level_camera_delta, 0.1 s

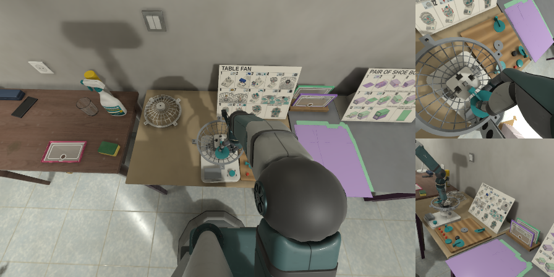R 68 705 274, -59 79 -14, 79 61 7, 5, tips 14 35 124, 21 56 124, 4 54 125. Base. Head 90 65. Camera 884, 0 91 42, 100 0 0

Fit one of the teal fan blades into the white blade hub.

R500503500505500500495t500509497i500496499m500495497 B500500500
